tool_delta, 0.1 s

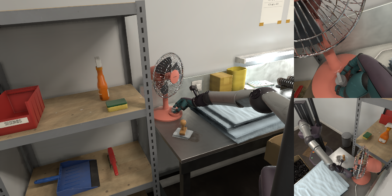R 125 531 1074, -81 59 -4, -8 -4 100, 15, tips 15 24 124, 15 64 125, 6 44 69, -10 40 61, -21 41 55. Camera 1382, -3 38 93, 100 8 0

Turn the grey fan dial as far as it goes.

R500498500489499508485t501511498i501488497m500500498r500501498l501500499
